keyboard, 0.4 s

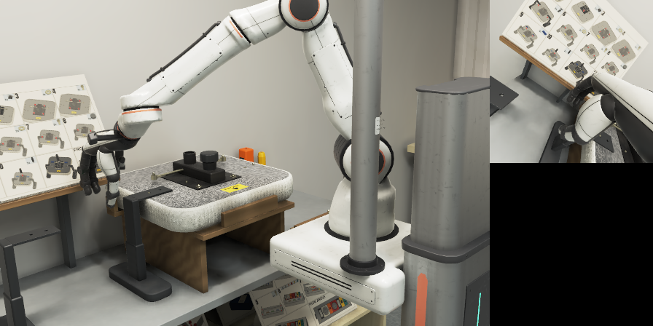R -374 450 1358, -13 99 12, -68 -17 71, 64, tips 21 24 177, 34 109 178, 9 110 178, -14 57 93, -30 56 84. Base. Camera 748, -1 27 96, 100 3 0

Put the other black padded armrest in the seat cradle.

> a66 r6 s71 k4 e2 l4 x1
